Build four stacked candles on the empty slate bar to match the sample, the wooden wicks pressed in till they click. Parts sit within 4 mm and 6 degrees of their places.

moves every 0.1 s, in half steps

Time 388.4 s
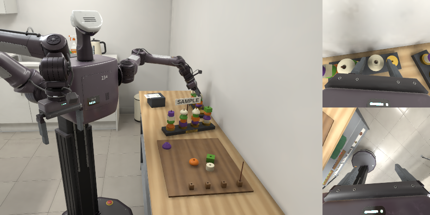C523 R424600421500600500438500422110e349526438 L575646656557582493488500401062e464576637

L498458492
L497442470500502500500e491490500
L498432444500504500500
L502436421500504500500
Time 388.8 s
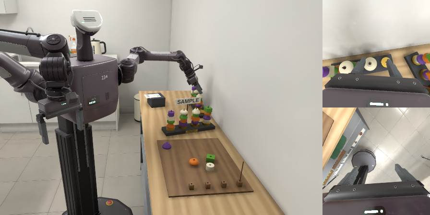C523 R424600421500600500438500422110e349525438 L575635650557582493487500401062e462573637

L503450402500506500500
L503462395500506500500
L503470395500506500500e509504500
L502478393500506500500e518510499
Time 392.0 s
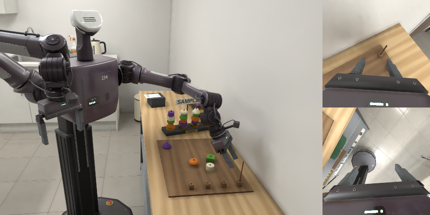C523 R424600420500600500438500422110e349526439 L582653462551582473453501412062e527594553

L499522478
L500512496
L500504500
L500500500
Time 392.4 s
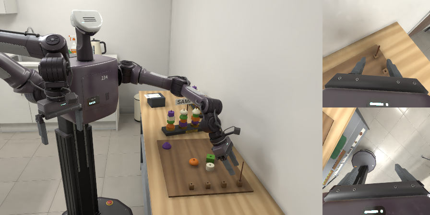C523 R424600420500600500438500422110e349526439 L582656458551582473453500412062e527596550

L500500500
hold
hold
hold
hold
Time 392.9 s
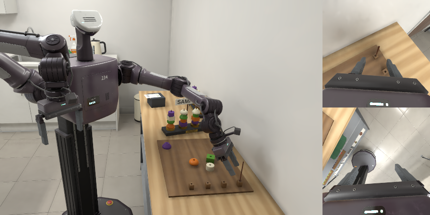C523 R424600420500600500438500422110e349526439 L582656458551582473453500412062e526596550

hold
L498500505
hold
hold
L499498503
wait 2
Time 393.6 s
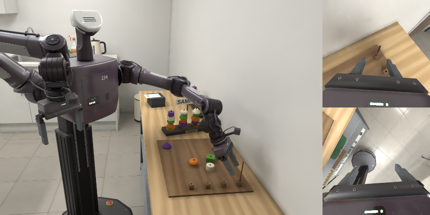C523 R424600420500600500438500422110e349526439 L583657458551582473453500412062e527596550

L508504498500502500464
L517512493
L524520486
L527524483
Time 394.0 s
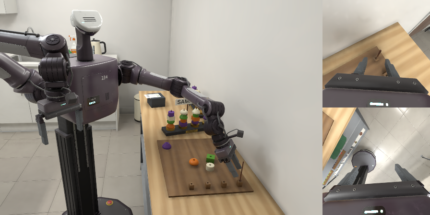C523 R424600420500600500438500422110e349526438 L586659457550582473452500412045e526596547

L520518487
L510508494
L504502500
L503500501
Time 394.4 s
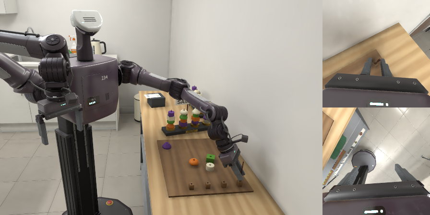C523 R424600420500600500438500422110e349526439 L590663454550582473452500412026e525597543

L501500502
L500500500
hold
hold
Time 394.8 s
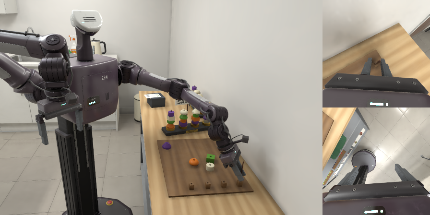C523 R424600420500600500438500422110e349526439 L590663454551582472452500412026e525597542

hold
L497498504500500500474
hold
L499498503
hold
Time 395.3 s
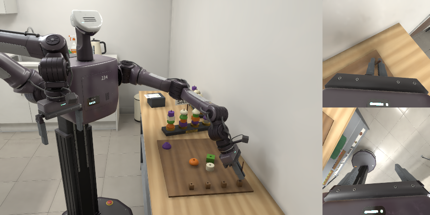C523 R424600420500600500438500422110e349526439 L590663454550582473452500412003e525597542

hold
hold
L498496501
L498480501
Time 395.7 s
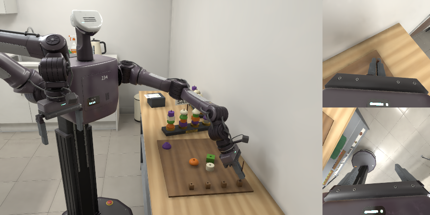C523 R424600420500600500438500422110e349526439 L590663454550582473452501412003e525597542

L498462501
L497454504
L497458506
L494464526
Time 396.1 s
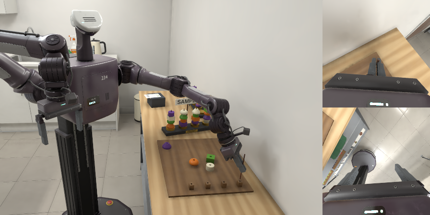C523 R424600420500600500438500422110e349526439 L590653455551582472452500412003e525593543

L493466550
L490464577
L488460594
L486460602
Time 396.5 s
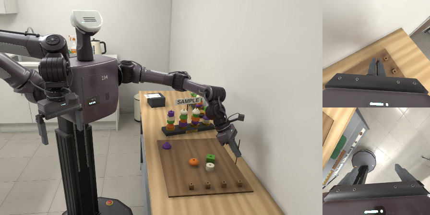C523 R424600420500600500438500422110e349526438 L588645472551581472452500412003e528592560

L485462600499502503500
L485462600
L485462600
L485462600
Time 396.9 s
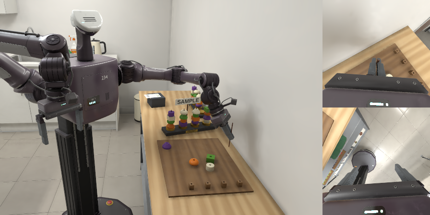C523 R424600420500600500438500422110e349526438 L585637494550582471451500413003e526589581

L485462600500502500500
L485460600
L485460600501502502500
L485462600
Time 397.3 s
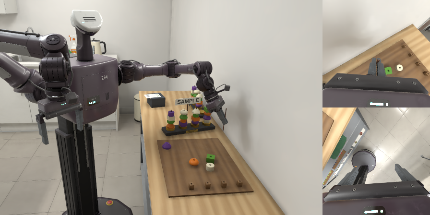C523 R424600421500600500438500422110e349526438 L582628516550582471450500414003e519585600

L485462600
L485462600500502500500
L485462600
L485462600
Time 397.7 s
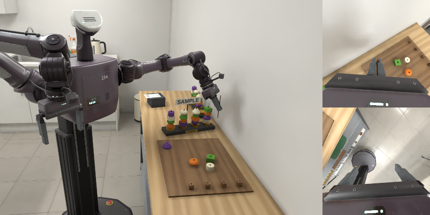C523 R424600421500600500438500422110e349525438 L579620538550582470449500414003e507581616

L485464600500498500500
L485468600500496500500
L486472602501492502500e443498541
L485478605501490502500e441492533
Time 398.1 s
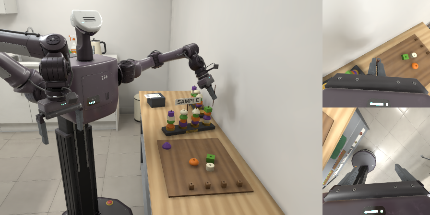C523 R424600421500600500438500422110e349525438 L577614561550582472453499412003e492578627

L485484605500486500500e428476535
L484488607502482499500e423458529
L484490607502480499500e423454522
L484496607500476500500e434474516
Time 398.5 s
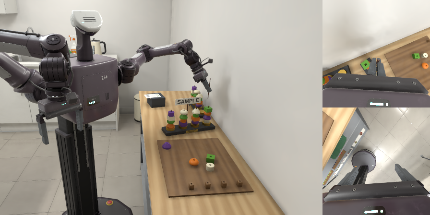C523 R424600421500600500438500422110e349526438 L574612585554582480465500406003e476570634

L485502609500472500500
L485512609500468500500
L485520609500466500500
L486528606502466499500
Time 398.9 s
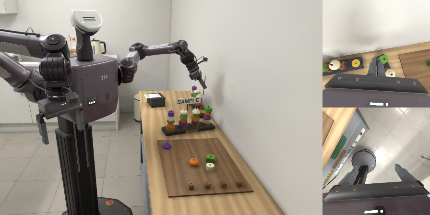C523 R424600421500600500438500422110e349525438 L571616609557582493489500401003e463568636

L483538601502468499500
L484552594500470500500e474510503
L487564583500472500500e481516504
L490578568500476500500e488512502
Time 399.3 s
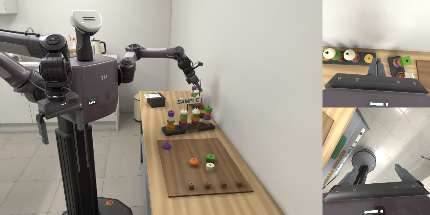C523 R424600421500600500438500422110e349525438 L569629629557582506511500401003e457570637

L490588551502482499500e492514502
L491590533502488499500e499518503
L494584517e504518503
L495560507500498500500
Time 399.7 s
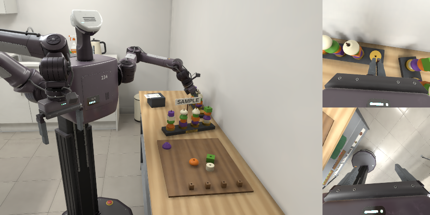C523 R424600421500600500438500422110e349525438 L568648635556582511519500402003e457573637

L497534502
L496514500
L497506499
L497502499
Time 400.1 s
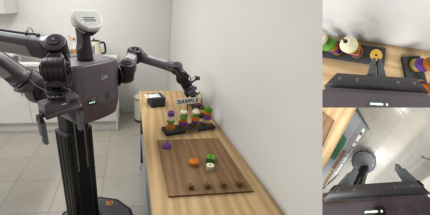C523 R424600421500600500438500422110e349525438 L568652635556582511519500402003e458574637

L497500499
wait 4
L496498497
L495498496
hold
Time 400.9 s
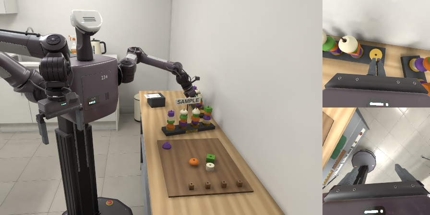C523 R424600421500600500438500422110e349525438 L568652635556582511519500402003e458574637

L497496499
hold
hold
L515500503
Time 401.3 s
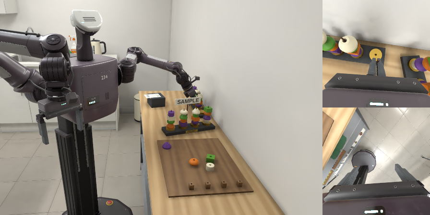C523 R424600421500600500438500422110e349525438 L568652635556582511519500402003e458574637

L534502508
L544508510
L542514509
L524518505
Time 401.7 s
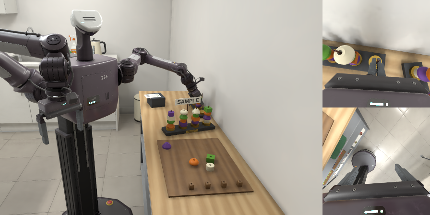C523 R424600421500600500438500422110e349525438 L577654637556582511519500402003e467575636

L505520502
L497524502
L496526500e509512500
L497526499
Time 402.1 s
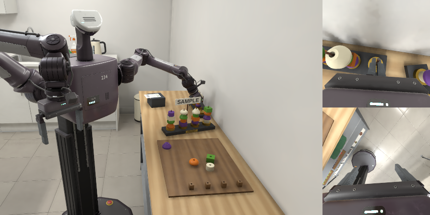C523 R424600421500600500438500422110e349525438 L578659637557582511519500402003e469576636

L496528497
L496530500
hold
hold
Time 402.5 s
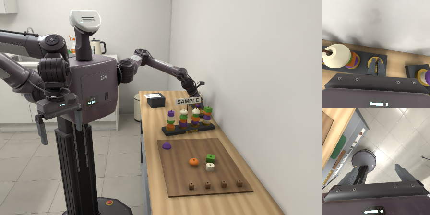C523 R424600420500600500438500422110e349525438 L578660637558581512519500402004e469577636

hold
L497512499
L497506499
L497500499
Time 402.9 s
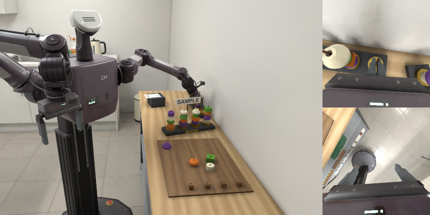C523 R424600420500600500438500422110e349525438 L578660637557582511519500402003e469576636

L495494498
hold
hold
hold
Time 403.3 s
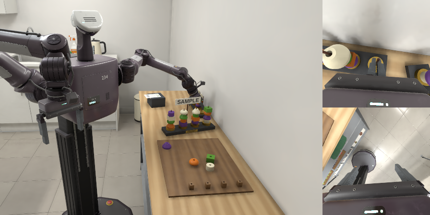C523 R424600421500600500438500422110e349525438 L578660637556582511519500402003e469576636

hold
L496494497498500501540
L496494497498500501540
L496494497500500500540
L496494497500500500540
L496496500500500500540
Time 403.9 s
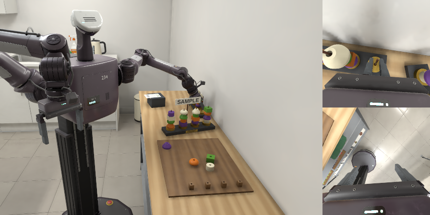C523 R424600421500600500438500422110e349525438 L578660637556582511519500402024e469576636

L497498502
hold
hold
L497496499
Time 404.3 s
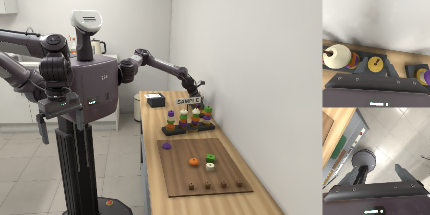C523 R424600421500600500438500422110e349525438 L578660637556582511519500402050e469576636

L495480498
L489458497
L483430491500502500500e472494504
L480408484
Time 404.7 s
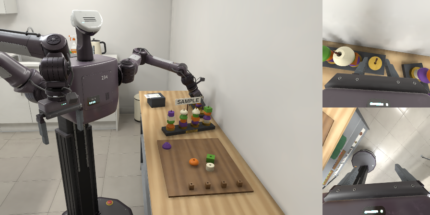C523 R424600421500600500438500422110e349525438 L576651636556582511518500402050e465575637

L482400471500506500500
L485404456500510500500
L493418433500514500500e503492498
L499436416498516501500e515500498
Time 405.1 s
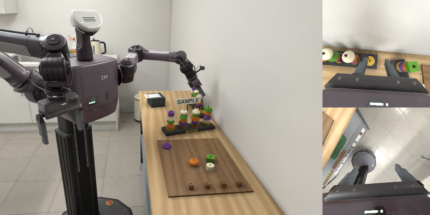C523 R424600421500600500438500422110e349525438 L573631627557582507512500401050e461572637

L505458401498520501500e526500497
L510478394500524500500e538504495
L513498392500524500500
L515512391500524500500
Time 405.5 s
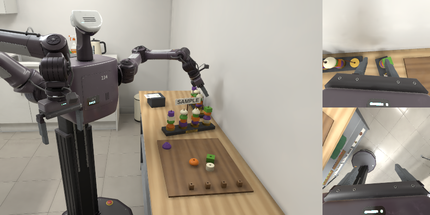C523 R424600421500600500438500422110e349525438 L576626604557582497495500400050e468572636

L516522393500524500500
L517524394500524500500
L518526396500524500500
L516526397499522498500
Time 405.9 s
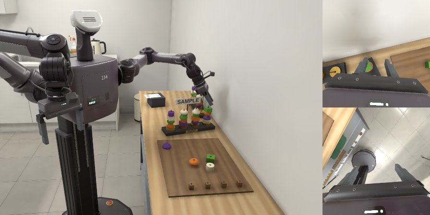C523 R424600421500600500438500422110e349525438 L580632581555582487477500403050e481574632

L515526395499522498500
L512528395500524500500
L510528394500524500500
L506528396499524498500
